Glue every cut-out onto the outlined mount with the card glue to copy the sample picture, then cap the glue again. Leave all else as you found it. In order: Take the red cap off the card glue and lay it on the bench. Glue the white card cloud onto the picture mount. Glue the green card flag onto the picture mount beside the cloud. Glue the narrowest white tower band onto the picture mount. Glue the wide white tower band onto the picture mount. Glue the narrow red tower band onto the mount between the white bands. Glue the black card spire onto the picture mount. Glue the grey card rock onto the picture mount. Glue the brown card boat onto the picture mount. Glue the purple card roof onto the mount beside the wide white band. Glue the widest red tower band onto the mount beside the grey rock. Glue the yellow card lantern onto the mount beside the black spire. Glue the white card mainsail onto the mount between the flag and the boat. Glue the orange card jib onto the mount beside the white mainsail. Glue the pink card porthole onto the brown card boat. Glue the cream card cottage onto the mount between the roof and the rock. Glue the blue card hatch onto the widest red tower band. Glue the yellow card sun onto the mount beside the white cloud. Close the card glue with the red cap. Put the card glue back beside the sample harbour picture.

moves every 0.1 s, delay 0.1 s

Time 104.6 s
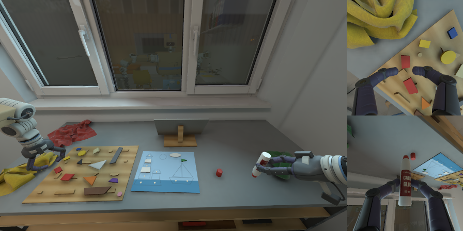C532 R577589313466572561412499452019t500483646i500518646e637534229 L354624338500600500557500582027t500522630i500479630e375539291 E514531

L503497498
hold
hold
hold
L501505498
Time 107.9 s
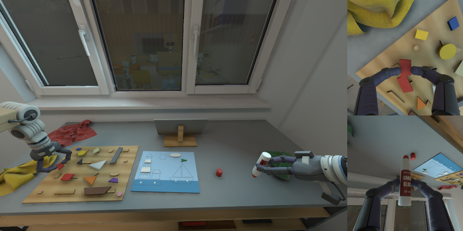C532 R578589313466572561412499452019t500483646i500518646e637534229 L366626339500600501552500586018t500519630i500484631e372541288 E514531

L555497502499492499500
L554498502500492499500e511494512
L555498503500492499500e513492516
L554498503500492499500e517494519
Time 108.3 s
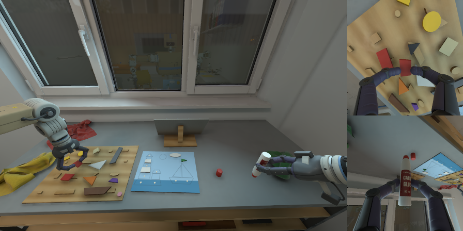C532 R577589313466572561412499452019t500483646i500518646e637534229 L388625340499600500542500591018t500519630i500484631e376539292 E514531

L555498502500491499500e521493521
L555498502500491499500e525492523
L554498502500492499500e528495524
L554499502500492499500e531496524
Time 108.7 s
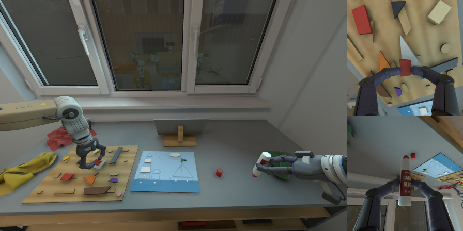C532 R577589313466572561412499452019t500483646i500518646e637533229 L408625341499600500532500595018t500519630i500484631e382536298 E514531

L554499502500492499500
L553498503500492499500e536496522
L554498503500492499500e540495521
L554498502500492500500e544497520
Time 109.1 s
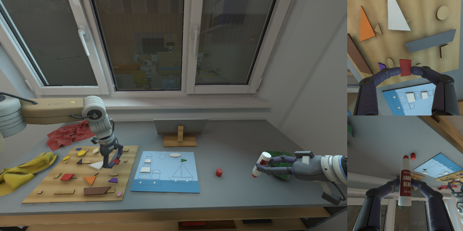C532 R577589313466572561412499452019t500483646i500518646e637533228 L431625342500600500520500598018t500519630i500484631e395534308 E514531

L554500502500492500500
L553501503500492499500
L545504502500493499500
L536506501500494500500
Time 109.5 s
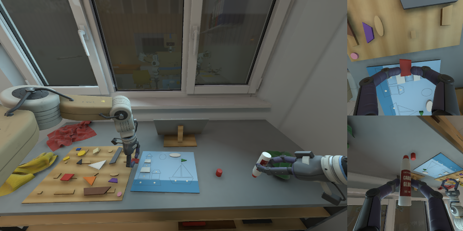C532 R577589313466572561412499452019t500483646i500518646e636534228 L454625344500600500509500600018t500519630i500484631e414534315 E514531

L523509501
L509511500
L501509499501500499500
L499504499
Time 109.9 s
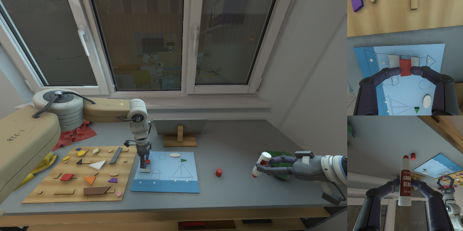C532 R577589313466572561412499452019t500483646i500518646e636533228 L465629344499600499503501600018t500519630i500484631e424538317 E514531

hold
L499499499
hold
hold
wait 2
